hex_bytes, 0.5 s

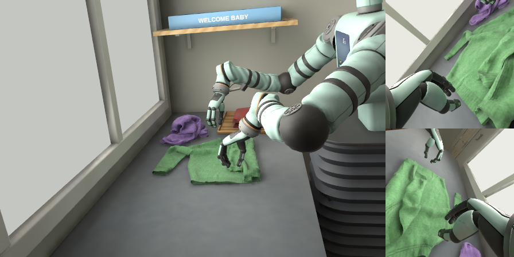R 57 413 1243, 0 100 0, -66 0 -75, 23, tips 13 22 105, 17 57 105, 4 57 105. L 84 442 942, 0 100 -1, 97 0 -26, 18, tips 13 -24 104, 18 -55 105, 3 -55 105. Base. Camera 1290, -3 32 95, 100 9 0

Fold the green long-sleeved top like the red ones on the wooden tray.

800800800800800800B748008008008008008008008008006B95D56E47FA7FEB36C6F800800800800800800800800800800800800
